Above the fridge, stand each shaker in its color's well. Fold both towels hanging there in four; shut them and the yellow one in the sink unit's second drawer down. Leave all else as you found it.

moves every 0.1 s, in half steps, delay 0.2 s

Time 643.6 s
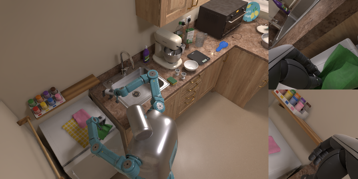C549 R417832523462591518418458539036t515522625i521572626m504572626e521791538 L403883486494600506453503412000t515461625i521447626m504447626e415826397

L497506498t502481493i498513495m501508496
Lt502474490i498516493m501509495
L498506499
hold
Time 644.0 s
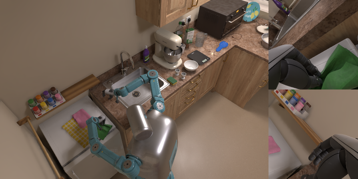C549 R417832523462591518418458538036t515522625i521572626m504572626e521791538 L403883486494600506453503412000t515461625i521448626m504449626e415826397

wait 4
L498494499
L498484496
L494468494e482474488
L492454490e478466483
R500500500 L493448488e480468483
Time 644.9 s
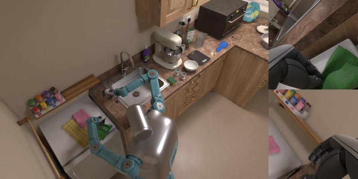C549 R417832523462591518418458539036t515522625i521572626m504572626e521791538 L403882485494600506453502412000t515461625i521448626m504449626e414825396

L495448485
L494448484
L493450486
L494448487500498500500
